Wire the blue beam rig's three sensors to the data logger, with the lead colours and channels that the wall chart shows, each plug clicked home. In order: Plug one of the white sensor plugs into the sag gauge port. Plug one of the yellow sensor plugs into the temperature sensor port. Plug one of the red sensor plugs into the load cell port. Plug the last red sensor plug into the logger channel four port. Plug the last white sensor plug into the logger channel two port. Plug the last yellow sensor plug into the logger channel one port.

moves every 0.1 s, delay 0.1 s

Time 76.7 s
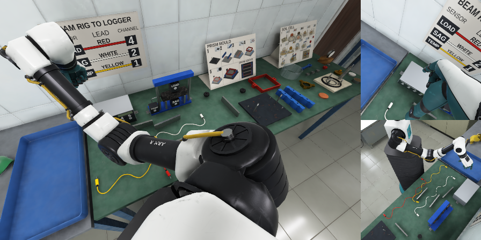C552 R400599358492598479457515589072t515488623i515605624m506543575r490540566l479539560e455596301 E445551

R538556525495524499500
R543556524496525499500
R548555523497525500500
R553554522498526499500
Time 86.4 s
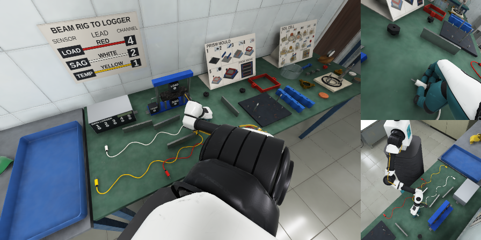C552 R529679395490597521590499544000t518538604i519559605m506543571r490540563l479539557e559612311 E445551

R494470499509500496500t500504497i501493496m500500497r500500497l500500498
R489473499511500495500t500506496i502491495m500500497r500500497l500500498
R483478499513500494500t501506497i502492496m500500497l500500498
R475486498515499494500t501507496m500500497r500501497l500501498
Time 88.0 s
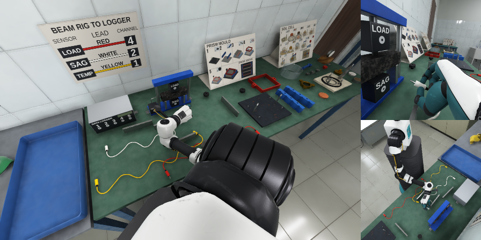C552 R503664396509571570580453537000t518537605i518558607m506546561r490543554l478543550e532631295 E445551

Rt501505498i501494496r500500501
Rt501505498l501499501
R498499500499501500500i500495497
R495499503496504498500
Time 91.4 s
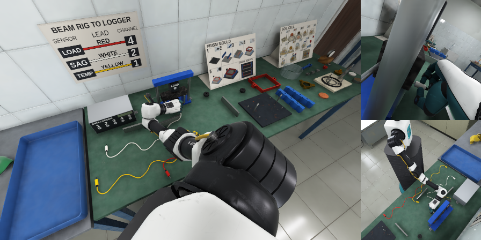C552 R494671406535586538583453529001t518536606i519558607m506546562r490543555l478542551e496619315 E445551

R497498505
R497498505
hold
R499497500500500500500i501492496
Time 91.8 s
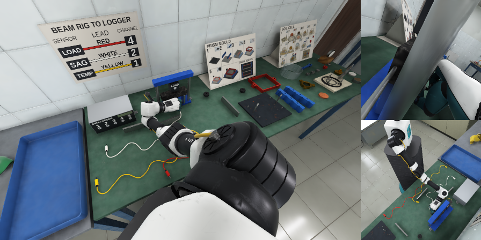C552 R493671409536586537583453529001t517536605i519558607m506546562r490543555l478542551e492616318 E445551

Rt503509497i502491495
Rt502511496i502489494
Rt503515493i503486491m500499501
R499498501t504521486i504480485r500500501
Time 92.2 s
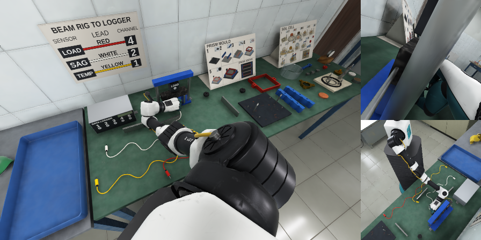C552 R493671409536586537583453529001t518536606i519558607m506546562r490543555l478542551e492615318 E445551

R498498502501501500500t504523485i505478483
R498497503
R497497504501501500500
R497497503i505478483r500500499
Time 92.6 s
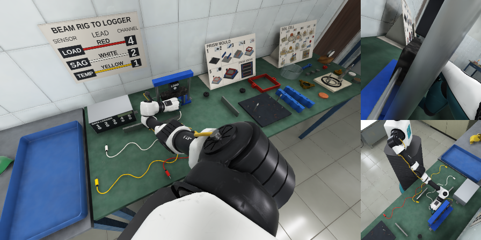C552 R493671410536586537584453528000t517538605i519558607m506545563r490543556l478542551e490614319 E445551

R497497503501501501500
R496497505501501501500
R496497505501501501500
R495496505501501501500
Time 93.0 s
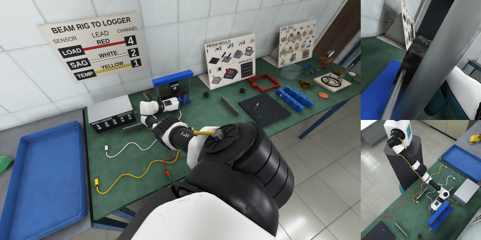C552 R492672411537585537584453526000t516538605i518559607m506545563r490543556l478542551e486609322 E445551

Re484476512
Rt505522485i505478485
hold
hold
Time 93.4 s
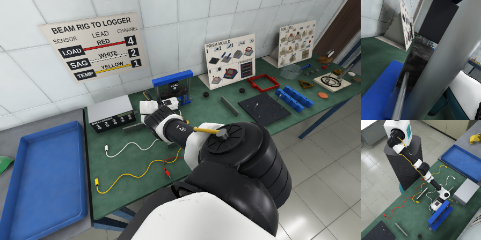C552 R492672412537585537585453524000t515538605i518559607m506545563r490543556l478542551e481602326 E445551

hold
R495495502
R495494502500500500500
R496494501
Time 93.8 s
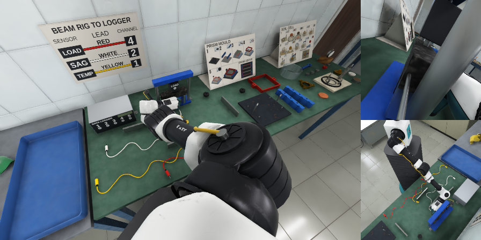C552 R491672412536585537585453524000t514539605i518559608m506545563r490543556l478542551e481602326 E445551

R497494501
hold
R497495500
hold
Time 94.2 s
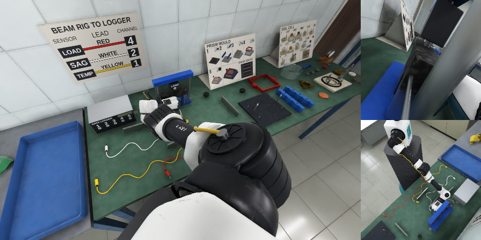C552 R491671412537585537585453524000t514539605i518559608m506545563r490543556l478542551e481602326 E445551

hold
R498496500500499500500e506509497
R499497498
R501497497499498500500
R502497496
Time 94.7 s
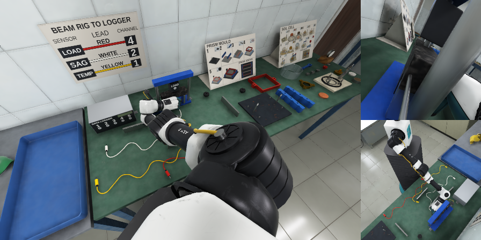C552 R492671412536586537585453525000t515538605i518559608m506545563r490543556l478542551e484606323 E445551

Rt506520486i505479485m500500499
R501497496t505517489i504482488
Rt505516490i504483489
Rt504517489
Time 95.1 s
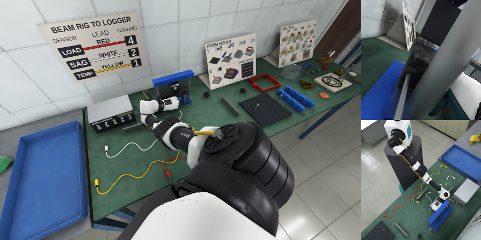C552 R492671411536586537584453527000t516538605i518559608m506545562r490543556l478542551e488611321 E445551

Rt503514491i503486491
R500497498t501505497i501495497
R500497499t500499500i500501500
Rt500497500i499503500
R500498499t500495502i499505500
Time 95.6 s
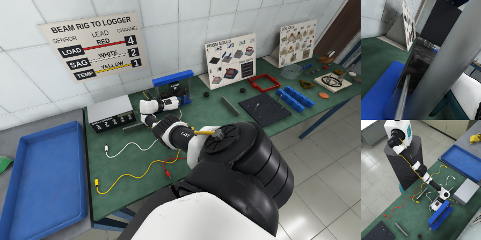C552 R492671411536586537584453526001t516536606i518560608m506545562r490543556l478542551e487610321 E445551

Rt501489501i499510499m500499505r500498504l500499504
Rt501490501m500500507r500499504l500499503
Rt501493501i500504500m500501507r500498507l501498506
Rt501498499m500500506l500500503
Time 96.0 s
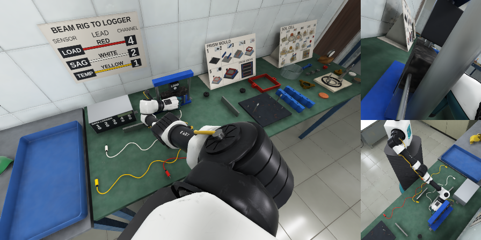C552 R492671412536586537584453527016t517526607i517570607m506544567r490542559l478541554e486609322 E445551

Rt500500499m500499505r500500504l500500503
Rm500499504r500500502l500500502
R501497498r500500502
R501497497
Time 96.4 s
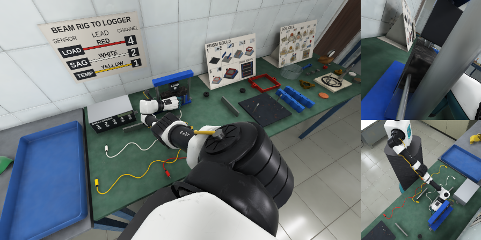C552 R492671412536586537584453526016t517525606i517569608m506544573r490541564l478540558e486609322 E445551

Rr500500502l500500501
hold
hold
R499492495500497499500l501499501
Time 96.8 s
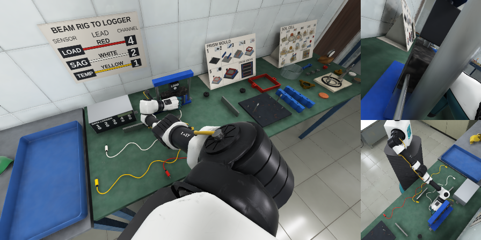C552 R492671411536586537584453526016t517526606i517569608m506544574r490541566l478540559e487610321 E445551

R498487491500495499500
R499484488500494500500
R500482486500494501500
R502481483501493502500t500495501i499505500
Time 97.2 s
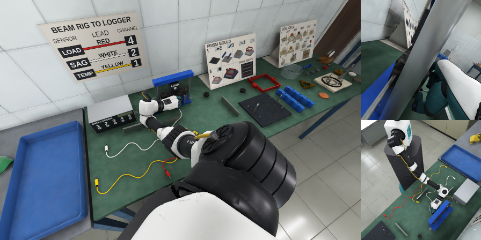C552 R491666408534586539582453533016t517526606i517569608m506544574r490541566l479539560e495618316 E445551

R508484480504493505500t498486507i497515509
R515489479506493508500t498485510
R520492475507494511500i499510506
R523492472508495513500t498495503
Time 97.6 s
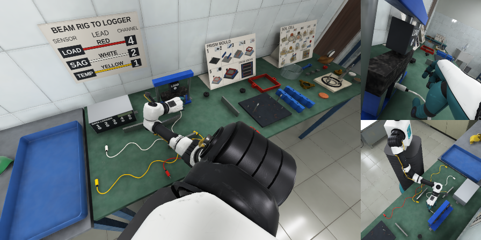C552 R495661400521586547582459539036t515512614i515583616m506544574r490541566l479539560e513628306 E445551

R525493467506497514500t500498500
R525495463502499514500t500499500
R525497459499501513500t501500500
R524498459497502512500
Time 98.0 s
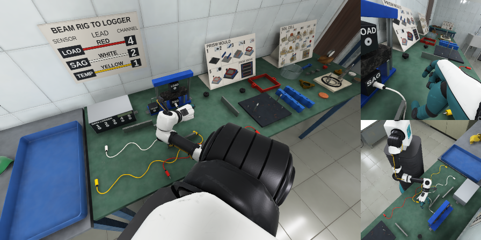C552 R505659385501585553588474540040t515509616i515585616m506544574r490541566l479539560e538629296 E445551

R524498459496503512500
R524498459495503512500
R520499465496502510500
R516499472497502508500
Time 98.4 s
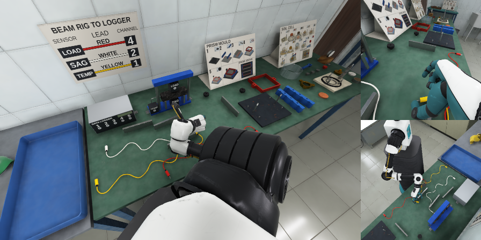C552 R515659367487586549592493538040t515509615i515585616m506544574r490541566l479539560e561621290 E445551

R510499482498502505500
R502499494499501502500
hold
hold
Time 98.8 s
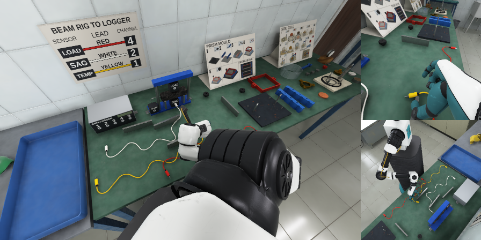C552 R519659361482586547593500536040t515509615i515585616m506544574r490541566l479539560e572613289 E445551

hold
R499499499
R499500500499500499500
R500502504496502498500
R500505509492504497500
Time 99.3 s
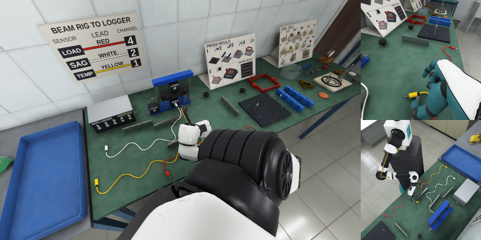C552 R519659361482587547593500536040t515509615i515585616m506544574r490541566l479539560e572613290 E445551

R501508513489506496500
R501509515488507496500
R501510512488506496500
R501511507488505497500
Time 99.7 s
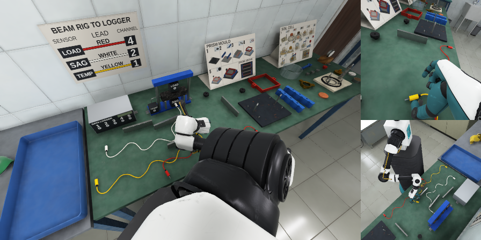C552 R520663366490593535596500528040t515509615i515585616m506544574r490541566l479539560e567613298 E445551

R500513502490504498500
R499514499491503498500
R499514498492503498500
R499514498492503498500
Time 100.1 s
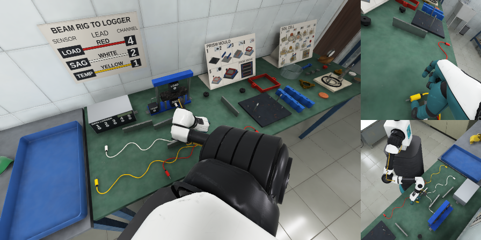C552 R521669367495598520598500522040t515509615i515585616m506544574r490541566l479539560e561617302 E445551

R499515499492502498500
R500514499493502498500
R504507498496501499500
R508501499
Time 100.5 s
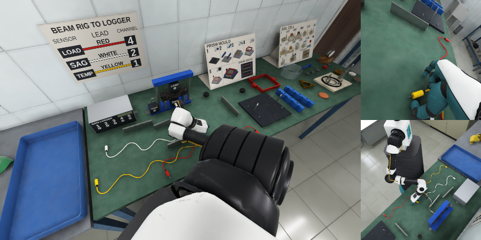C552 R521676366498600508598500518040t515509615i515585616m506544574r490541566l479539560e555621302 E445551

R511499501
R512499502
R512499503
R511499504t500503496i500497496
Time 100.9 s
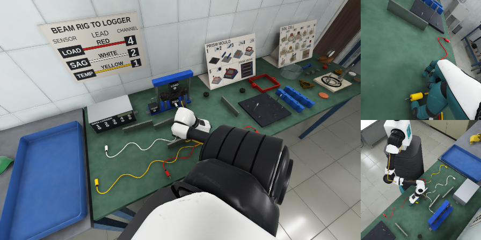C552 R526677366498600507598500518040t515509615i515585616m506544574r490541566l479539560e559617304 E445551

R509501502t500508499i500492499m500500499r500500499l500500499
R506502500t501517498i502484497m500500497r500500497l500500497
R505502500501501499500t502525494i503476493
R506504499502501500500t503531489i505473487m500500497r500500497l501500497
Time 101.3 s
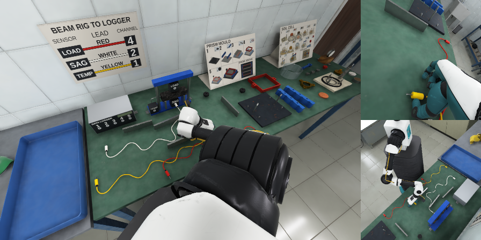C552 R530677368498600507598501518030t515515614i516576614m506544573r490541565l479539559e563613305 E445551

R505503499503500501500t503523487i504482485m500500497r500500497l501501497
R504500498504500500500t499485498i498516500m500500502r500500502l500500502
R502499498505500500500t499481499i497519501m500500504r500500502l499500503
R501499497505500501500m500500502r499500503
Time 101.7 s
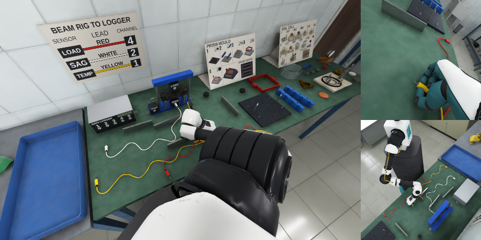C552 R533679367498599511598500517002t517535605i519560604m506544570r490540562l479539556e565611304 E445551

R501499497505500501500t500495500i499503501m500500502r500500502l500500502
R501499498504500501500t500503500i500496500
R500499498504500500500r500500501
R498498499504500500500t501504500i501495500
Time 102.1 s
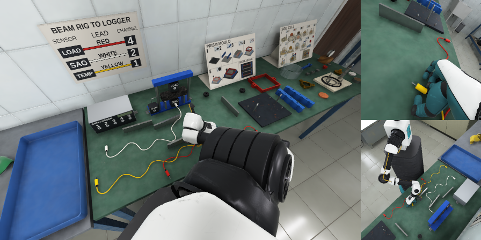C552 R534679367497598518598500517024t516520606i516574608m506544574r490540566l478539559e568611302 E445551

hold
R499499500501500500500
Rt500501500i499500500
Rt500504499i501495498m500500499r500500499l500500499
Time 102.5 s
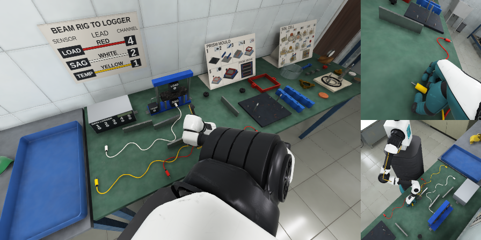C552 R533679367496598522598500517018t517524606i517569608m506544574r490540566l478539560e568611301 E445551

Rt500501500i500499500m500500501r500499500l501500500
Rt500505499i501494498m500500499r500500499l501500499
R498499500t500499501i499502501m500500501r500500501l500500501
R497500501
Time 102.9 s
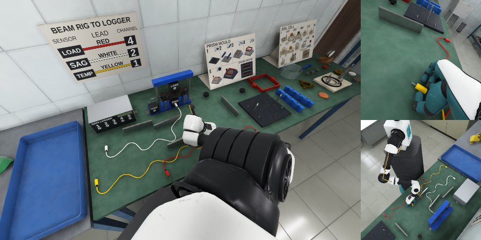C552 R534679367496598522598500517013t517526606i518566607m506543574r490540566l479539559e568611300 E445551

hold
hold
R499499497500502500500i500501500
R499499495500504500500
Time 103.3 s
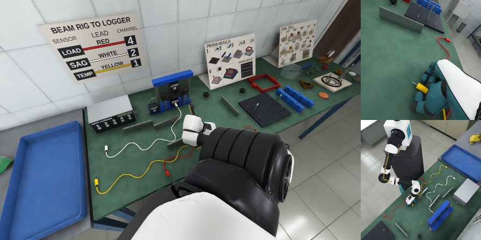C552 R533680367496598522598500517015t517526606i517568608m506543574r490540567l478539560e567612300 E445551

R498501495500504500500t500499500
R498502496500504500500
hold
hold
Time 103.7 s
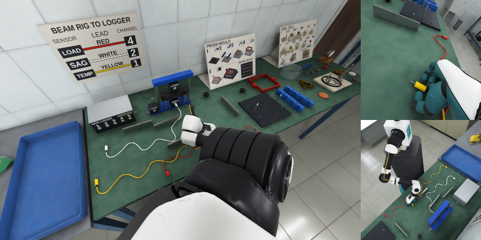C552 R533680366497597522599500512015t518526606i517568607m506543574r490540567l478539560e566613300 E445551

Rt498498501
hold
Rt498497502
Ri499500501
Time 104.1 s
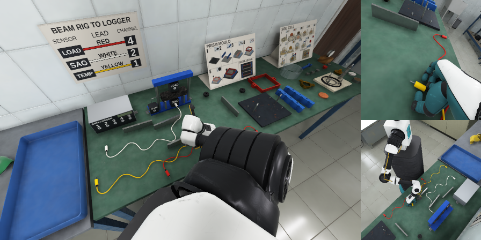C552 R533680365498597522599500511015t518526605i517568607m506543574r490540567l478539560e566614300 E445551

Rt499505501i501494501
Rt499510501i501489501
Rt499509500i501492500
Rt500509496i501492495m500500498r500500498l501500498
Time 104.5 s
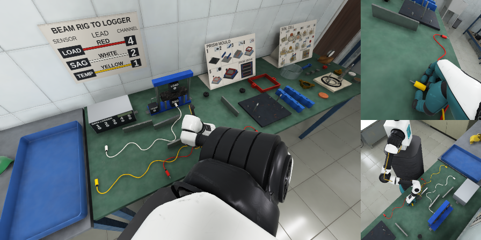C552 R533680366497597522599500511007t518531606i518561608m506543574r490540567l478539560e566613300 E445551

Rt502517491i503485490m500500497r500500497
Rt503522487i505481486m500500497l501500497
R500497500501500499500t503519489i504482489m500500497r500500497l501500497
R500487499504500499500t502519489i503480488m500500497r500500497
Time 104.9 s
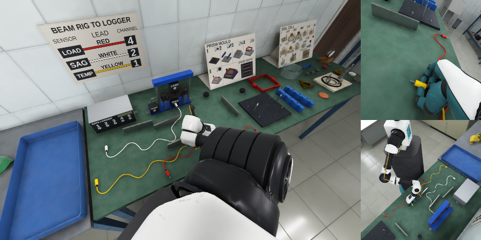C552 R533680365498598522599500511000t518537604i519558605m506544571r490540564l479539557e566614299 E445551

R499477499507500498500t502517490i504482489m500500497r500500497l501500498
R498470499509500497500t501513493i503485492m500500497r500500497l500500498
R497467499510499497500t501509495i502488494m500500497l500500498
R495466499511498498500t501506497i501491496m500500497r500500497l500500498
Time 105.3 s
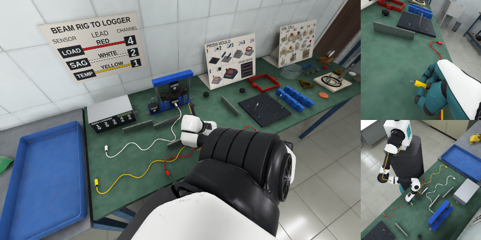C552 R533670365500595533599496511000t518537605i519558607m506544568r490540560l479539554e569610300 E445551

R491466498512496498500t501505497i501493496m500500497l500501498
R484468497513494499500t502507497i502492496m500500497r500501497l500501498
R477469496514492500500t502509496i502491495m500501498
R472470495514490501500t501511494i502490494l500501499
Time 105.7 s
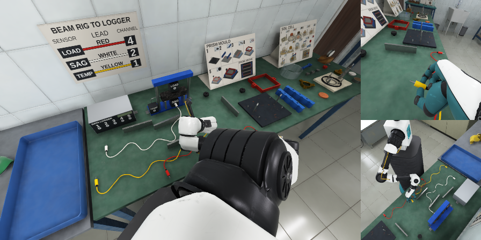C552 R528656365499587550598492517000t518536605i519558607m507544564r490540557l479540552e572608299 E445551

R469471495513489502500t502512493i502488493m500501499r499502499
R466471495511491502500t501513493i502487493l500501499
R464471496509493502500t502514493i503487492
R461472498507494502500t502516492i502485491r500501499l500501500
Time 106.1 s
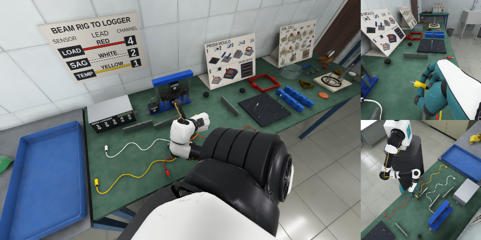C552 R515642364489577563595490529000t517536604i521557607m506545563r490542556l478541551e565619288 E445551

R460474499504496501500t503515493i501485492
R460476501
R459478504t503513494i502488493r500501500
R460481507500499501500t502508497i501492496m500501499r500501499l500500499
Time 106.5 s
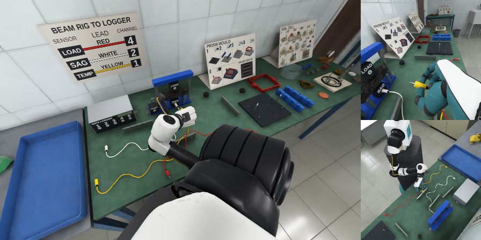C552 R498631364485573566594490533000t517536605i519557607m507545563r490543556l478542551e543632282 E445551

R461483509500499502500t502504499i499495498
R463486512499499502500
R464488514499499502500i499495497l501500500
R465488514499498503500i500496498m500499501r500500501
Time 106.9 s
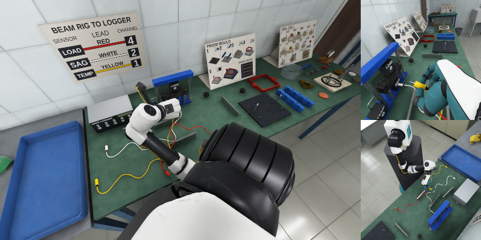C552 R481625369483574565594492534002t518535606i518558608m506546562r490543555l478542550e518635285 E445551

R467489514499498503500t501505498
R470490513499499502500t501504498l500500501
R475492510499499501500
R486495504
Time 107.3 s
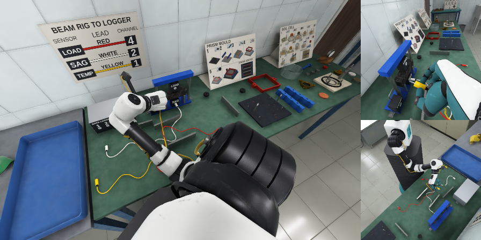C552 R467621375479574563593496535002t518535606i518558608m507545563r490543556l478542551e502633290 E445551

hold
hold
hold
R500498499
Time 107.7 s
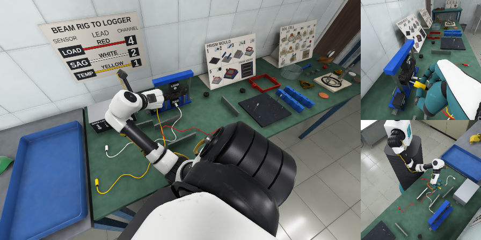C552 R465621376479575563593496536002t518535606i518558608m507545563r490543556l478542551e498631291 E445551

hold
hold
R501506501499499501500
R502517503498499502500
R502527505498499502500
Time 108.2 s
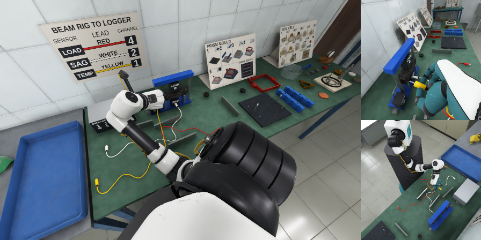C552 R466623377477575562593498537002t518535606i518558608m507545563r490543556l478542551e500632291 E445551

R502533506497498502500
R503535507496498503500t501505498
R502535506496498503500t501507497i501494497
R502535505497498502500t501508496i501493496
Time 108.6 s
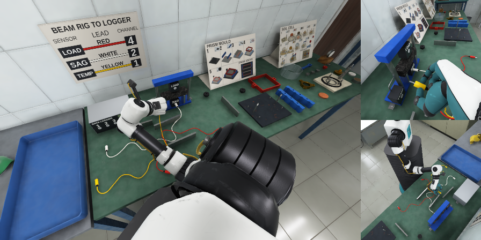C552 R466638380473577558592503539002t518535606i518558608m507545563r490543556l478542551e507633291 E445551

R501535504497498502500t502509496i502492496
R501534502497498502500t502510495i502491495
R501532500497499502500t502511494i502490494
R501530499498499501500t501510495
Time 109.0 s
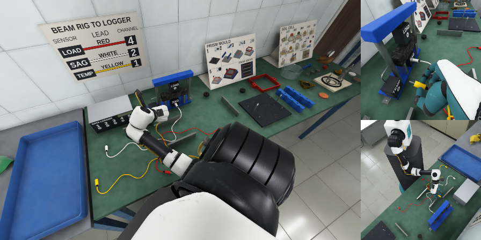C552 R467654382469579553591508541001t518536606i519558608m507545563r490543556l478542551e512634290 E445551

R500525499499499501500
R499516499499499501500t501506498i501493497
R500505499t501504498i501495498
R500499499
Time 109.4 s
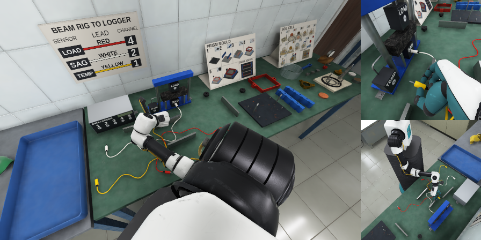C552 R466664382467579551590510542001t518535606i518558608m507545563r490543556l478542551e514634289 E445551

hold
hold
Ri501496497
hold
